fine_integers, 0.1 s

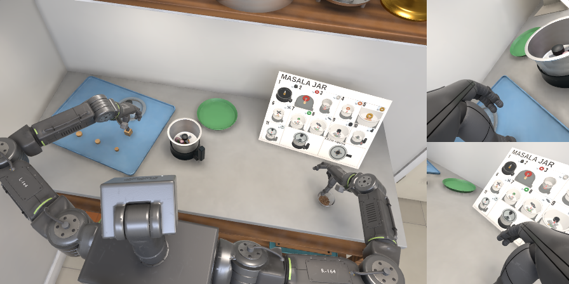R 466 -463 98, -5 37 -93, 97 24 4, 81, tips 13 -10 103, 20 88 104, 5 89 105, -9 34 55, -18 33 50. L 543 253 140, 0 0 -100, -94 33 1, 44, tips 13 -11 105, 20 -68 105, 5 -68 105, -8 -34 55, -18 -33 50. Base. Camera -95 -127 1082, 55 6 -83, 18 -98 5
46580,-46306,9831,-17431,-22452,-3883,8060,1275,-971,10313,1993,8837,10422,527,8896,10545,-857,3374,5532,-1809,3303,4982,54334,25291,14004,18115,-25654,-87,4449,1272,-1076,10487,2027,-6758,10535,542,-6812,10501,-802,-3421,5532,-1787,-3282,5007,0,0,0

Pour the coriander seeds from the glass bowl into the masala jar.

44551,-52800,7398,-17456,-21126,-4469,8060,1262,-998,10335,1991,8842,10419,524,8877,10547,-862,3365,5531,-1750,3313,4909,54347,25295,13993,18116,-25653,-96,4470,1256,-1081,10489,2023,-6738,10532,539,-6817,10497,-801,-3413,5460,-1735,-3268,4955,3,4,-7
